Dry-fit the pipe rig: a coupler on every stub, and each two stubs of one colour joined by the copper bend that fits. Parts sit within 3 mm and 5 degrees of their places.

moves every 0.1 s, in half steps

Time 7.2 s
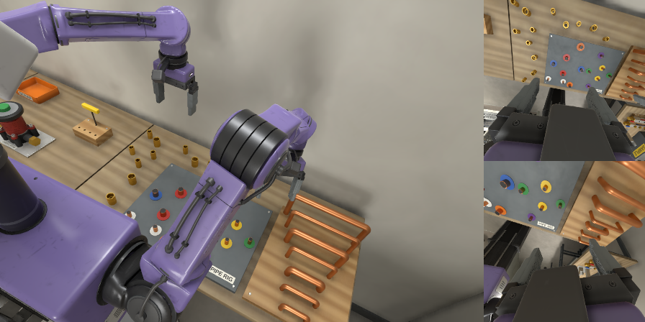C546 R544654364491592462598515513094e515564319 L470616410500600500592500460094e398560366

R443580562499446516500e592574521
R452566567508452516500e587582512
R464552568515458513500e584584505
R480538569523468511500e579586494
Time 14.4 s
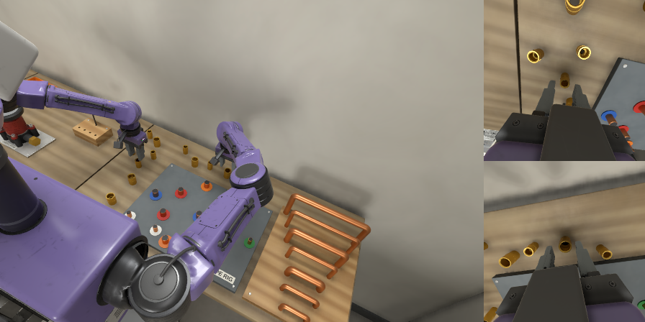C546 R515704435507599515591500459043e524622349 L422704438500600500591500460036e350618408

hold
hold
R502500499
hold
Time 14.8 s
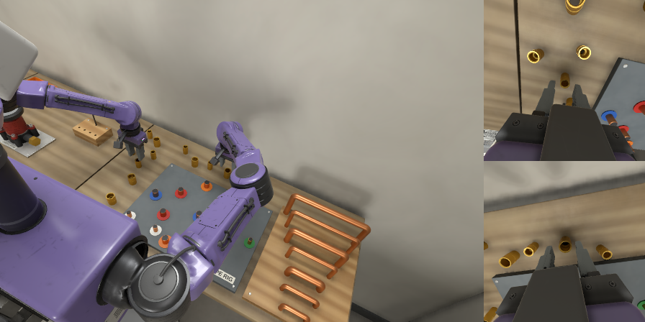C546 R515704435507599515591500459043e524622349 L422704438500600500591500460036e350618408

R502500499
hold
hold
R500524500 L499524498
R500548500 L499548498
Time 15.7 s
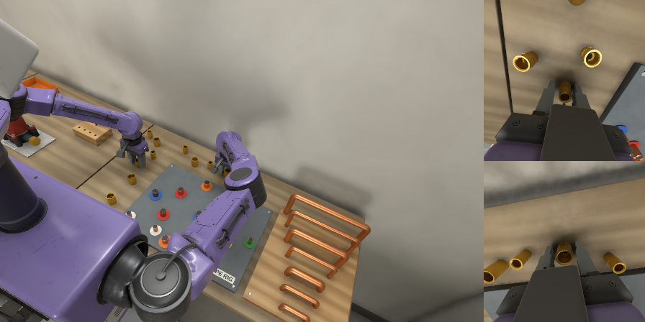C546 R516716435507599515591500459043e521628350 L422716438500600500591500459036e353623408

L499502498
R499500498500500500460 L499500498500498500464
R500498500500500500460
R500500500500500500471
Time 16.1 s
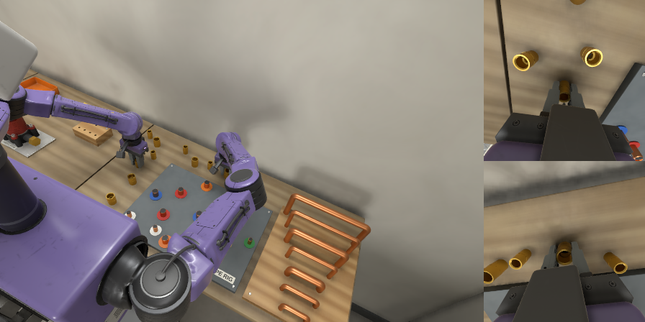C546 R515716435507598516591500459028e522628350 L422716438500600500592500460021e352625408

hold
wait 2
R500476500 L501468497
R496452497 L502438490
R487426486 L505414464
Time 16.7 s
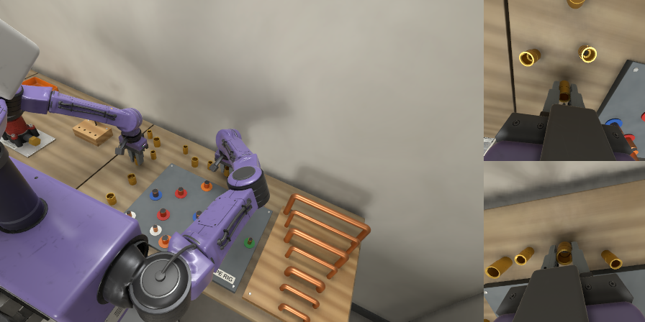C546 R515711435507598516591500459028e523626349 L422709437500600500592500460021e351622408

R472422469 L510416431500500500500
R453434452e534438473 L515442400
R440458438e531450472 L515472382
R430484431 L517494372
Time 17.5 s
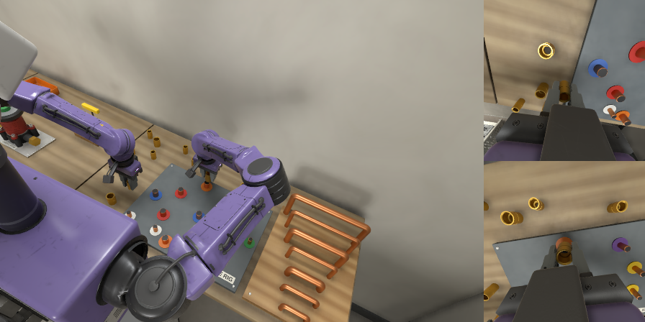C546 R496701416508598516591500459028e530609343 L428701395500600500592501460021e351613407

L518504374e554494512
L516504393e552498511
R500500500 L513502414
L506502448
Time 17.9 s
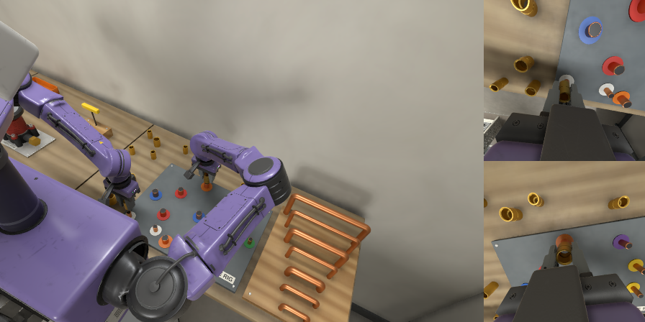C546 R495701415507598516591500459028e530609343 L431701376499600500592501460021e360613409

hold
L500500496
hold
hold
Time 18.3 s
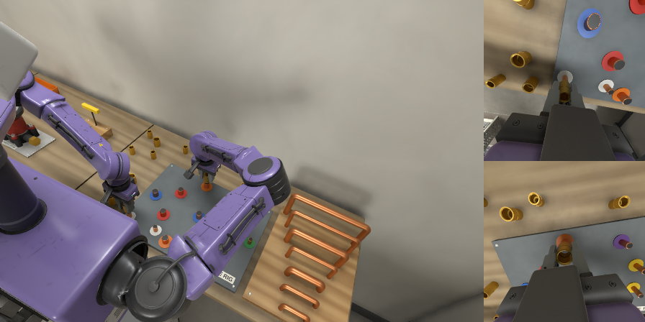C546 R495701415507598516591500459028e530609343 L431701375500600500592500460021e362612409

R500506500 L502506499
R499514498 L502514499
R499524498 L501524497
R500530500 L499530498
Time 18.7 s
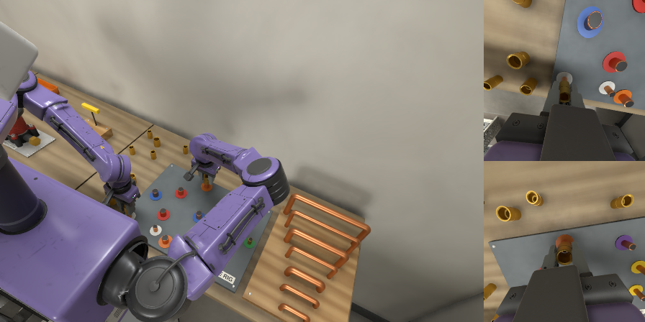C546 R495704415507598516591500459028e530610343 L431704375500600500592500460021e363614410

R500532500 L500532500
R500530500 L501530502
R500518500 L500520500
hold
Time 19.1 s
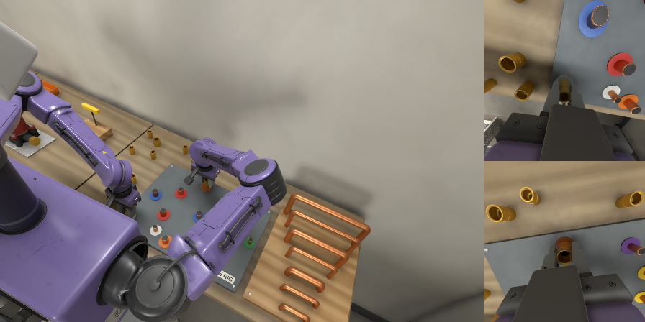C546 R495709415507598516591500459029e529613344 L431709375500600500592500460021e365616410

hold
R500502500
hold
R500504500500500500514 L500504500500500500515
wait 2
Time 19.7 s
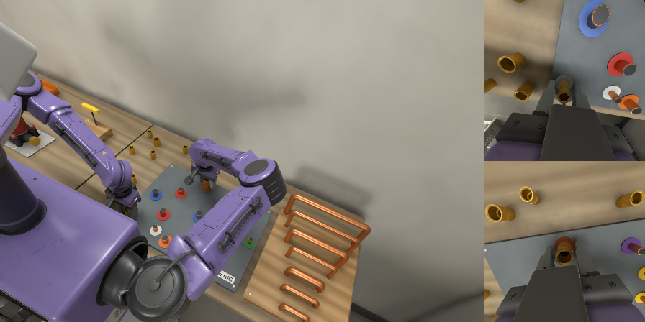C546 R495709415507598516591500459043e529613344 L431709375500600500592500460036e365617410

R500500500
R499494498 L500494500
R499472498 L500470500e490488498
R501446502500500500493e510476489 L498440501500500500507e480466494
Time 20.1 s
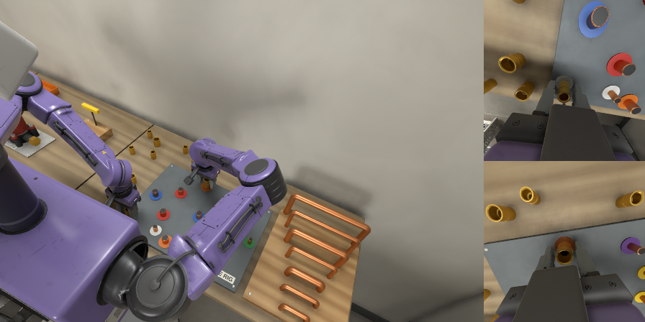C546 R495708415507598516591500459043e529612344 L431708375500600500592500460036e365616410

R501422517e505470491 L494410501498502501500e471450490
R502420537e494476501 L486402502496506502500e457444485
R502454565 L463440506489516505500e444476484
R503500590 L439496511483526510500e434512487
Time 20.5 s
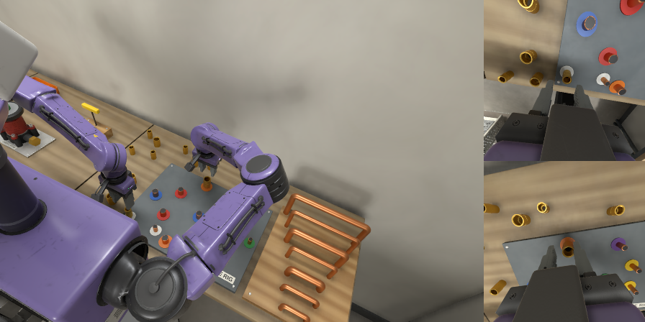C546 R496695421507598516591500459036e528608344 L428693375499600498590500456043e357608408

R502534603 L416542509477530513500e427538486
R503544605 L407560500479528512500e428544483
R503540590 L413554490484524512500e441538484
R502530565 L431540484489518510500
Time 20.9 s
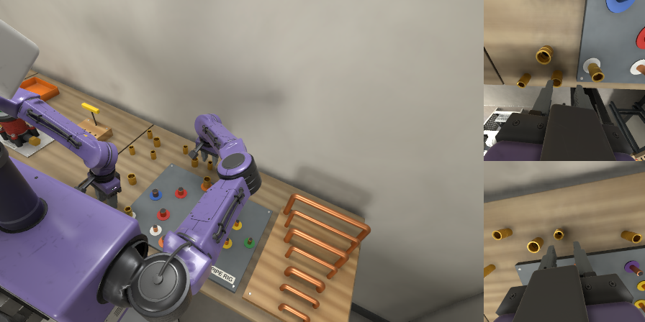C546 R496702439507599515591499459036e514620354 L413701376490599486581499441043e344615405

R502518537 L458522487
hold
hold
R501502502
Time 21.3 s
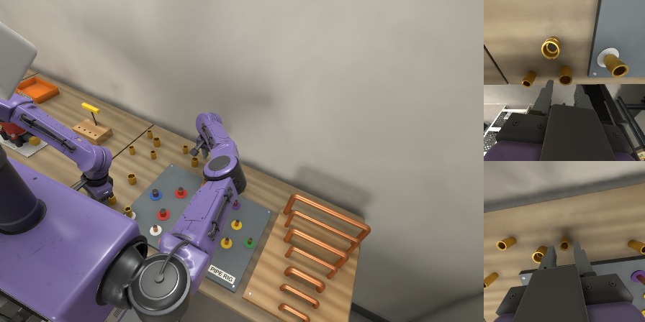C546 R496704444507598516591500459036e508625356 L407704374487598484578500438043e340617404

hold
R500504500 L500504500
R500524500500498500500 L500524500500502500500
R500548500 L502548499
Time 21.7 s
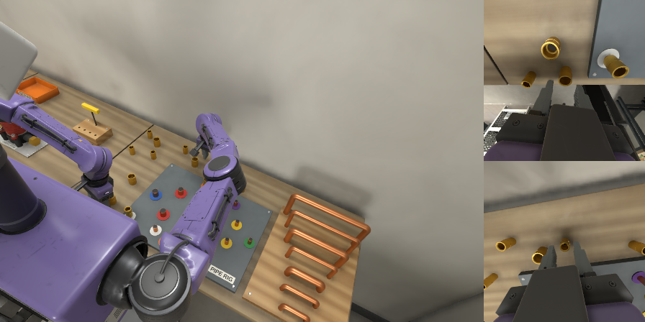C546 R496705444507598516591500459036e508626357 L407705374487598484578500438043e341617404

R500562500 L503562501
R500560500 L500560500
R500540500 L500538500e505526502
L499516498
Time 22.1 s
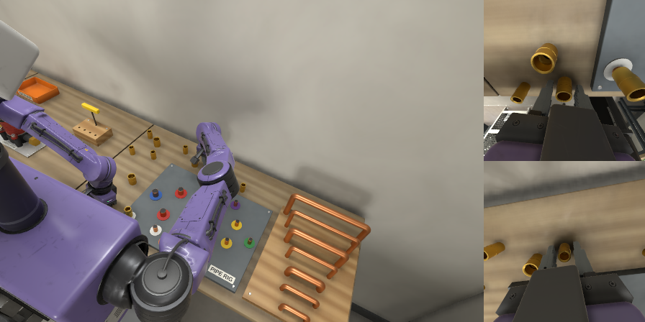C546 R497716444507599516592500460036e504633357 L408716374487598484578500437043e344622406

hold
R500498500500500500464 L500500500500500500460
L500500500500500500460
L500500500500500500465
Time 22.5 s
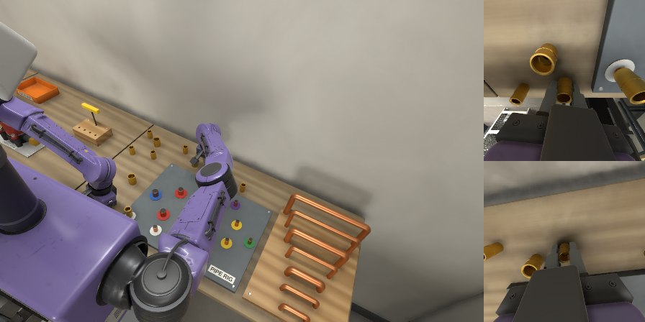C546 R496716444507599516592500460021e503633357 L408716374487598484578500437029e344623405

hold
hold
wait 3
R502470495 L500474500
R505442487 L502448499
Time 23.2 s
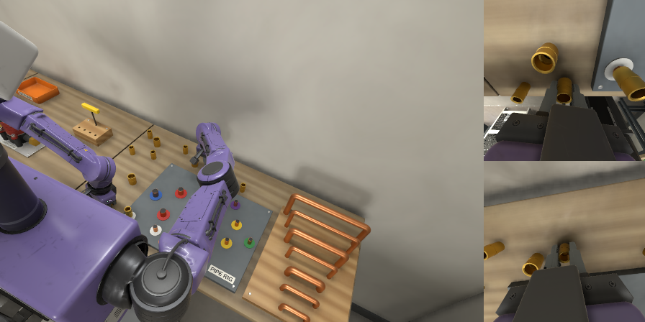C546 R497713444507598516592500460021e504632357 L408714375487598484578500437029e344623405

R520428457e586428475 L504418500
R532440423 L508402498500498500500
R544460397 L527402501500496500500e505450496
R549480384 L552416502501492502500e536456510
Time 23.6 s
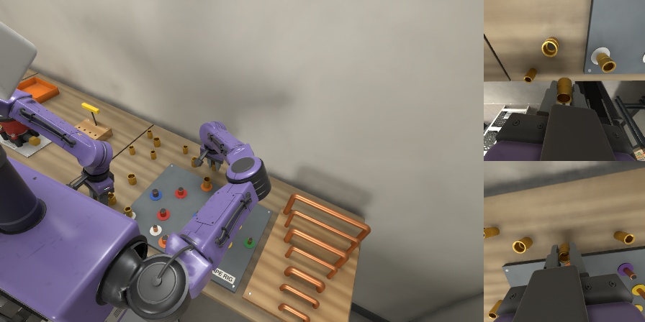C546 R502703430507598517592500460021e522618350 L410697375488598484579500439029e341613404

R550492381 L578450505499488503500
R550496381e586460415 L596484507498486501500
R550496381e579470410 L608510509499484498500
R550496381 L610520508499484498500
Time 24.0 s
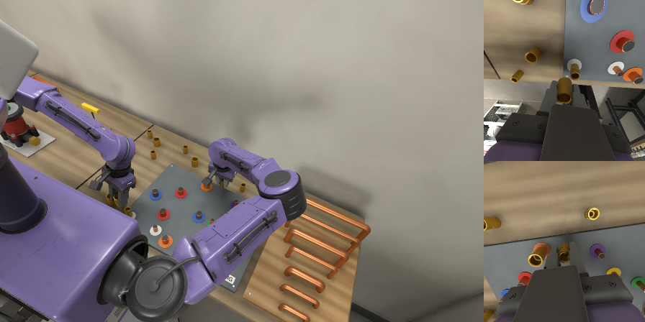C546 R512703409507598516592500460021e538610335 L428694376488598482584500446029e357609408

R550496381 L609524506501484497500e603516513
R550496381 L607524507502484499500e605522506
R552496380 L607526507502484499500e598524500
R549496384 L604526509499484498500e590524495
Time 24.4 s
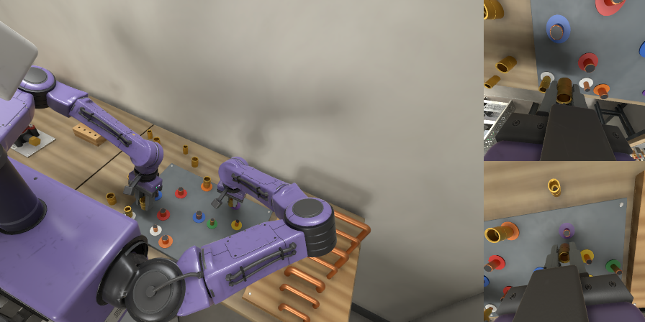C546 R521702387507598516592500460021e549607315 L447698377489598481589501454029e377613410

R541498399 L589522506501486497500e574522492
R531498421 L567516506501490497500
R517498452 L537510504
hold
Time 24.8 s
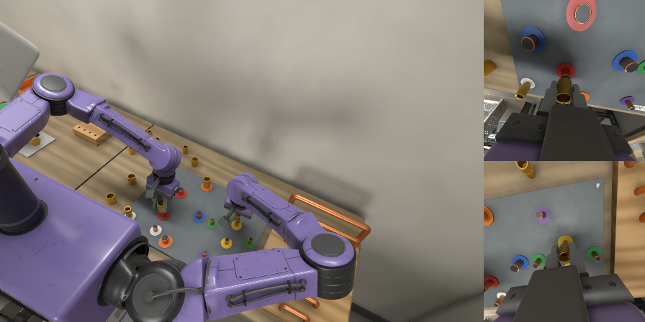C546 R526701374507598516592500460021e554609298 L459701378491598481591500459029e388616408

hold
L498500501
L500500500
R502500499
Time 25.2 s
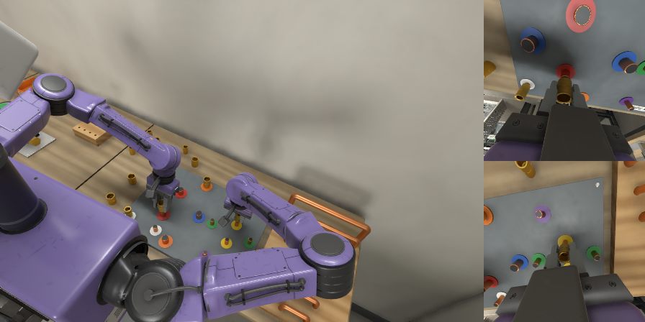C546 R526701374507599516592500460021e554609298 L459701378492598481591500460029e388616408

R502506499 L500506500
R502514499 L499516498
R500524500 L497524499
R500530500 L498530501
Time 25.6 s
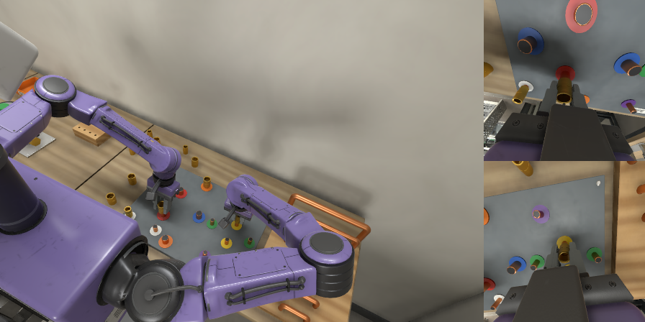C546 R526704374507599516592500460021e554610299 L459704378491598481591500459028e389617408

R500532500 L500532500
R502530499 L500530500e504524500
R502520499 L500520500
hold
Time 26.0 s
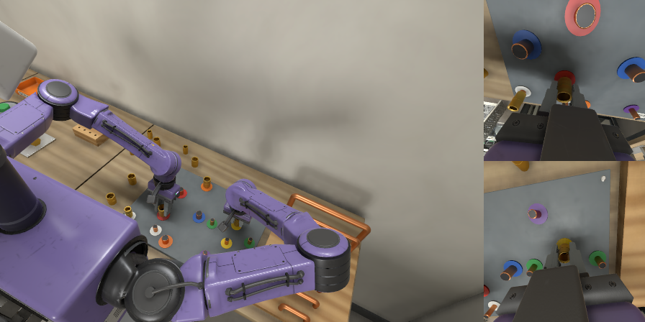C546 R526709374507598516592500460021e554611301 L459708378492598481591500460028e389620408

hold
hold
R502504499500500500515 L499510498498500501515
hold
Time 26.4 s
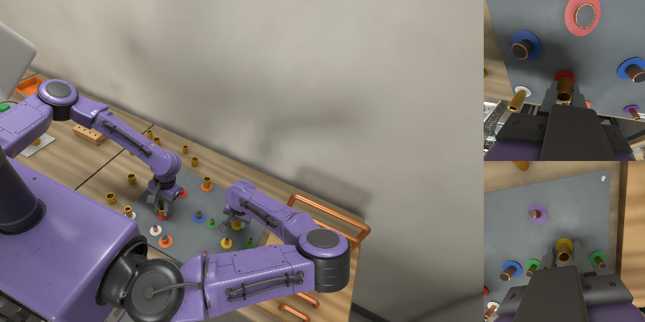C546 R526709374507598516592500460036e554611301 L459709378491598481591500460043e389621408

hold
hold
R497486499 L499482498
R497464499e501492484 L499454498
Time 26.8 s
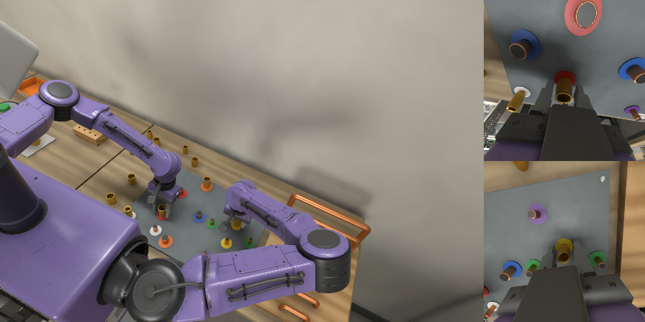C546 R526708374507598516592500460036e554611301 L459708378492598481591500460043e389621408

R499442507e500486482 L494424505502500499500
R502428519498500501500e498478490 L484402514
R506440541495500503500e492476521 L467412533506500499500
R510470568491500504500 L443446558508500498500
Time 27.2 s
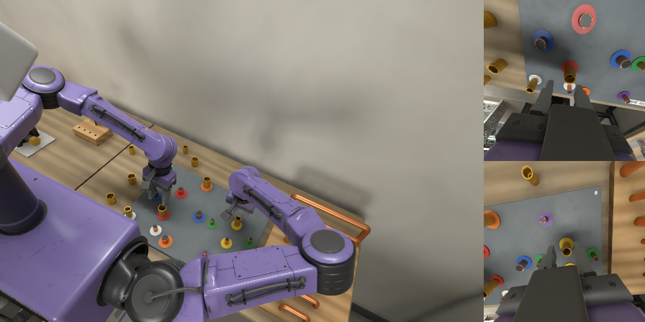C546 R527697378506599514592500460036e554607300 L455692381493598483591500460043e384611409

R509502589489500505500 L424488578511500495500e406488507
R509518600489500505500 L415520587511500495500e399512506
R509522600491500504500 L415536587511500495500e403524501
R513520598491500504500 L416540584512500497500e412520495
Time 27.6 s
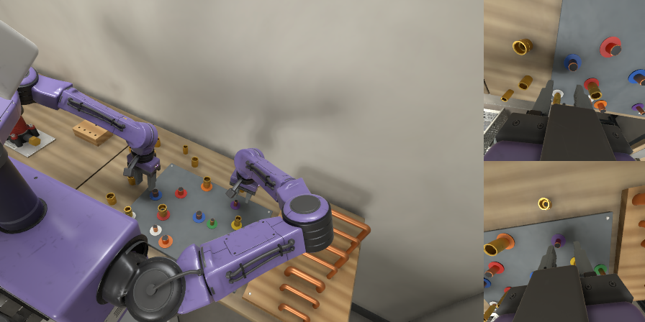C546 R529700396503600507592500460036e549607317 L440695397496599490592499460043e366611410

R513520593491500504500 L417540581514500496500e413524490
R513520593493500503500 L417540581514500496500e411524485
R512518585493500503500 L425536575512500497500e423522483
R508516569494500501500 L436530566510500498500e441520484
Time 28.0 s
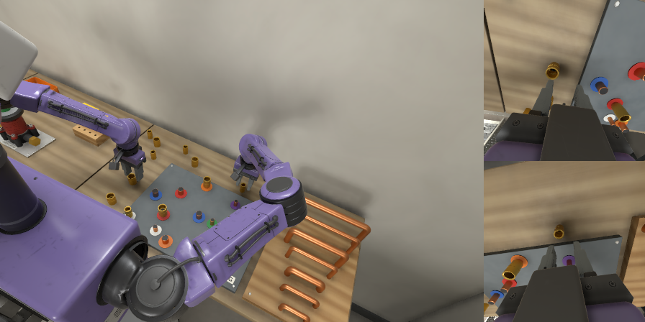C546 R531703413500600501592500460036e540614334 L426702412499600497591500460043e350615407

R506510546 L457520545508500498500e461512488
R506506522500500500500 L479510521
hold
hold
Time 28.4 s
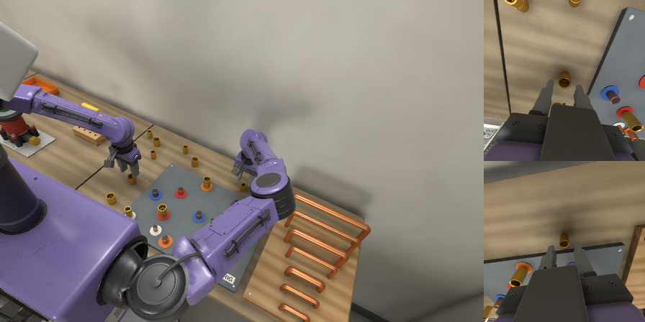C546 R532704417500600500592500460036e535618339 L422704416500600500592500460043e345617406

hold
hold
R498526501 L498526501
R496550502 L500550500
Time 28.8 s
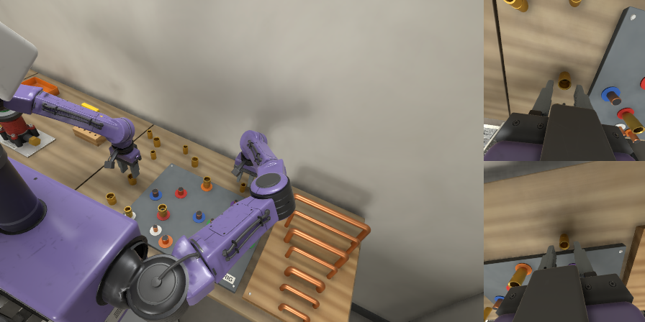C546 R532706417500600500592500460036e535618339 L422707416500600500592500460043e345617406

R497566499 L500564500
R500560500 L503560501
R500540500 L500540500
hold
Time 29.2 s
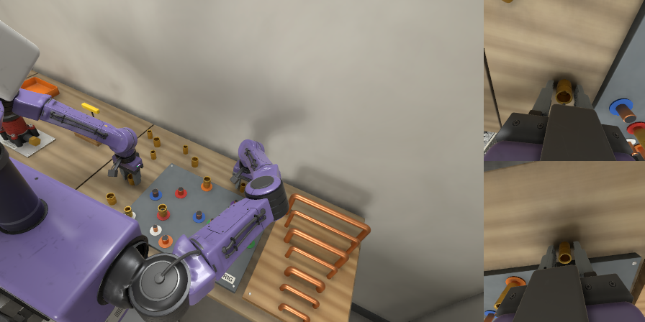C546 R532716417500600500592500460036e533624341 L422716416499600500591501460043e348621407

hold
R499500498500500500464 L499498498499500498460
L500500500500500500460
L501500502500500500472
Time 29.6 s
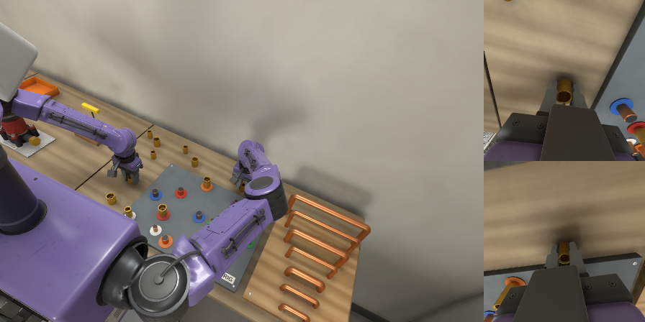C546 R532716417500600500592500460021e533624342 L422716416500600500591500460028e348622407

hold
hold
hold
R500466500 L502476499e490498498
R501432497e516462483 L507452497
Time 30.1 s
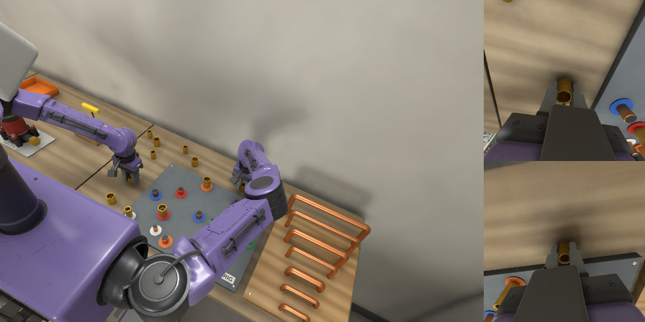C546 R532715417500600500592500460021e533623341 L422715416500600500591500460028e348622407

R502400481e532440465 L529436491
R503398454e543434446 L552436484
R511422420e555438425 L579450480
R514460389e561454405 L595472477
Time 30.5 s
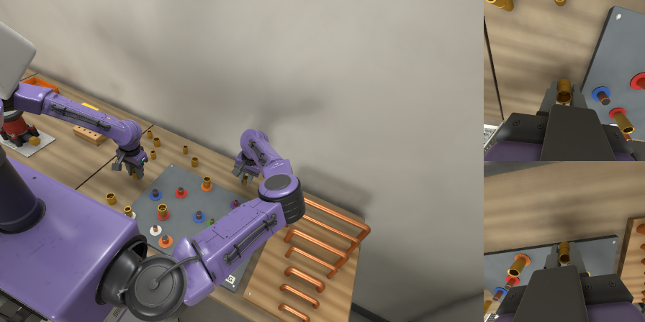C546 R532698410500600501592500460021e541612332 L430704414500600500592500460028e353617408

R515492373e560472394 L603488475
R513508368e553484388 L605492475
R512514366e546498387 L603494474
R511516364e539508382 L600494473
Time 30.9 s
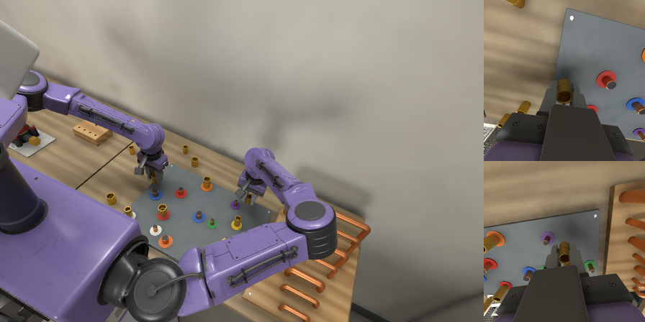C546 R535698387500600501592500460021e551608312 L449703409499600500592501460028e371617410

R512516366e531516375 L601492474
R511516369e522528370 L596494474
R509514387e512534386 L583494479
R506512411e505534403 L563496483
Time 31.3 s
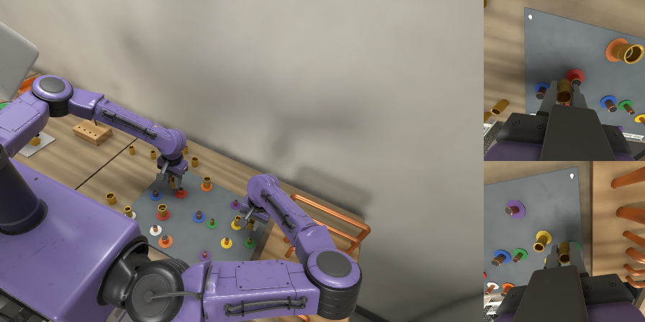C546 R537700364500600501592501460021e556612288 L466702405499600500591501460028e388618408

R501508446 L534496493
R500504476 L513498498
hold
hold
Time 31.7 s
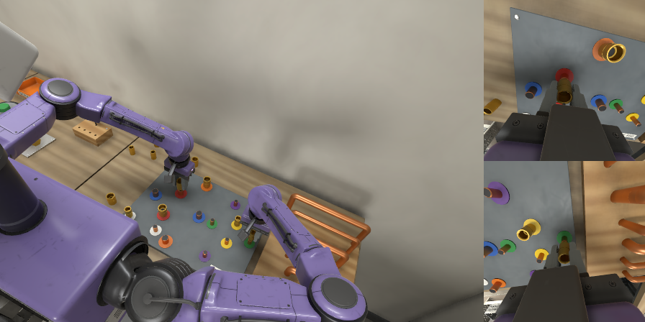C546 R537701357500600500592500460021e556615281 L471701404500600500591500460028e392618407

hold
hold
hold
R499500498
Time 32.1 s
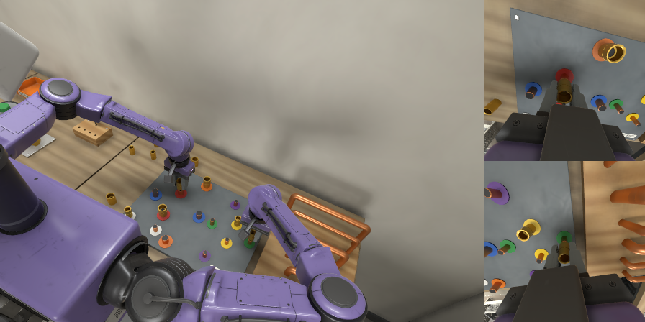C546 R537701357500600500592500460021e556615281 L471701404500600500591500460028e392618407

R499500498
hold
hold
R500506500 L499508498
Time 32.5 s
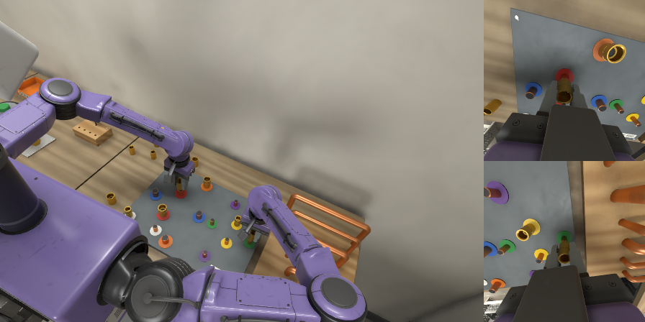C546 R537702357500600500592500460021e556615281 L471701404500600500591500460028e392618407

R500514500 L499516498
R500524500 L499524498
R500528500 L500528500
R500532500 L500532500
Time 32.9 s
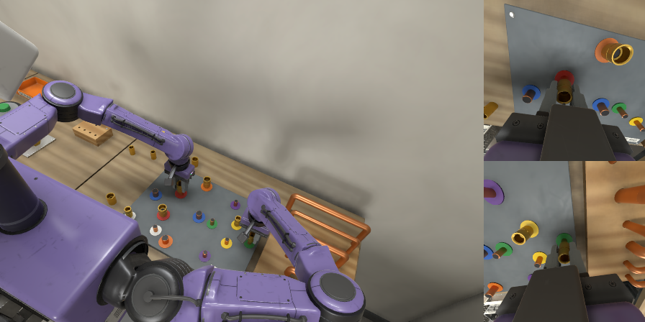C546 R537706357500600500592500460021e556615283 L471706404500600500591500460028e393620407

R500530500 L500530500
R500520500 L500520500
hold
hold
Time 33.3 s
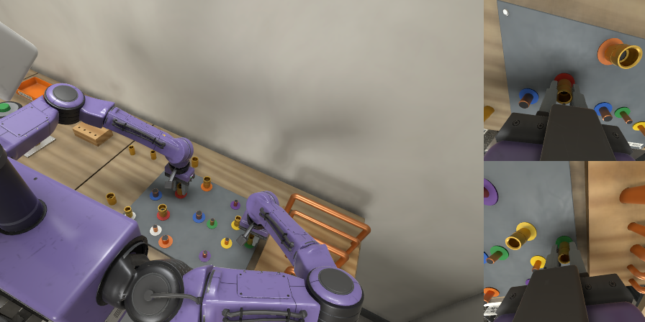C546 R537709357500600500592500460021e556615285 L471709403500600500591500460028e394622407

hold
R500504500500500500515 L500504500500500500515
hold
R500502500
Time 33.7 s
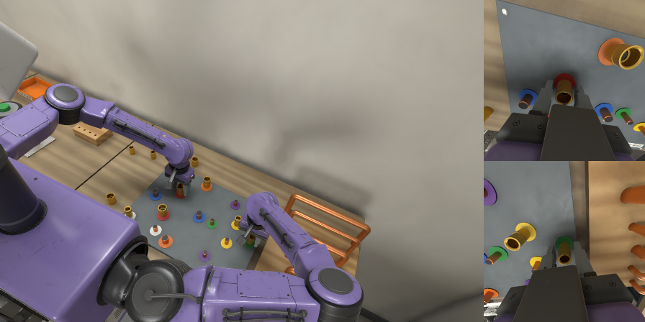C546 R537710357500600500592500460036e556616285 L471710404500600500591500460043e394622407

hold
R499492498 L499494498
R499468498 L500478500
R500438500 L500458500
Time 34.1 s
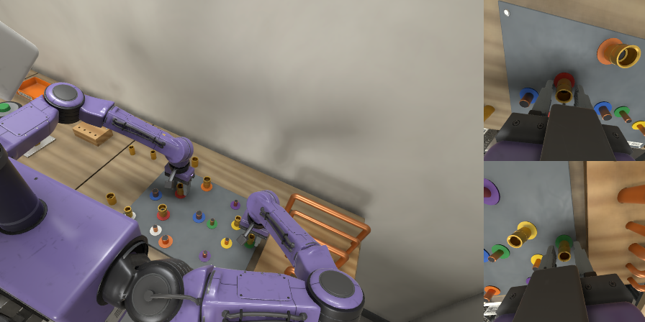C546 R538706357500600500592500460036e556615284 L471707404500600500592500460043e393621407

R496408502 L499434503e484468503
R490392502500498500500 L494420507e478462504
R463396506502490499500 L486418522e471460505
R434414511504480498500 L477430540e467462505
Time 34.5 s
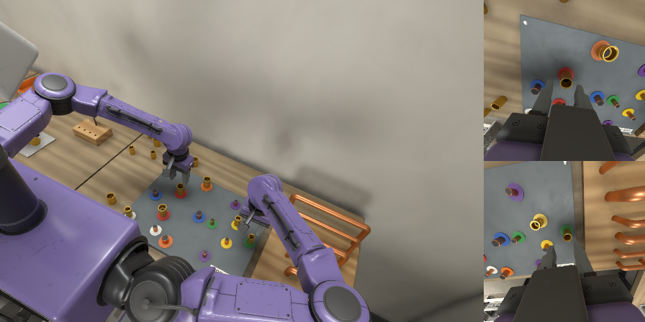C546 R534688357500600502593501463036e555614278 L470693406500600500591500460043e390615408

R405452519507472497500e500472533 L466454560e461482507
R387484523507466497500e500470555 L460482574e460498510
R378508522508464498500 L456506580e464510508
R378516522511462499500 L455516583e466516507
